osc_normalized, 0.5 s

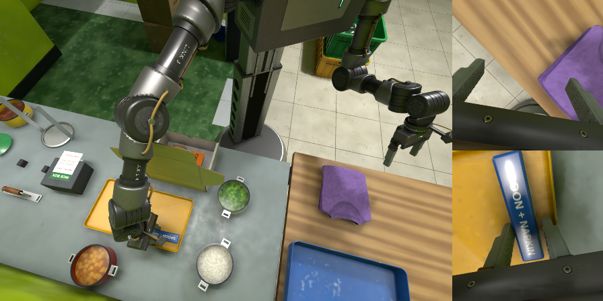R 463 -659 18, 7 11 -99, 84 -54 0, 37. L 547 240 167, 42 0 -91, 0 -100 0, 110. Base. Camera 632 -478 850, -42 19 -89, 36 93 3

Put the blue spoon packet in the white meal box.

[-0.001, -0.001, 0.000, 0.000, 0.000, 0.000, 0.48, 0.000, 0.000, 0.000, 0.000, 0.000, 0.000, -1.00, 0.000, 0.000, 0.000]
